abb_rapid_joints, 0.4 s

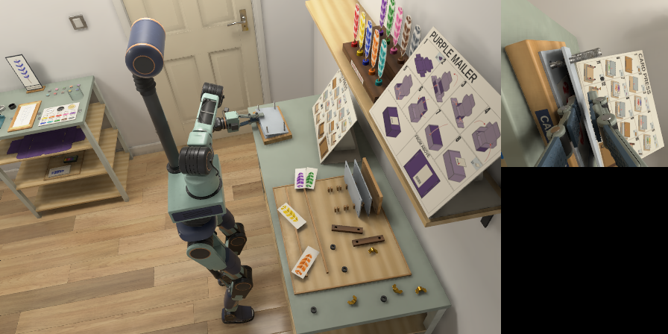R joints -73 79 19 83 -112 96 -113, 330 534 59, 99 10 -10, 10 1 99, 14. Torso joints 425. Base. Camera 222 -1045 1399, 0 68 -73, 98 -14 -12
MoveAbsJ [-73.2,79.4,19.3,83.4,-111.6,95.8,-112.8], vmax, fine, tool0;
g_MoveTo 13.8;
Set_torso [424.7];
Set_base [0.0,0.0,0.0];

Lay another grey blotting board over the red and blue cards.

MoveAbsJ [-74.9,79.1,20.0,84.3,-110.0,97.3,-112.1], vmax, fine, tool0;
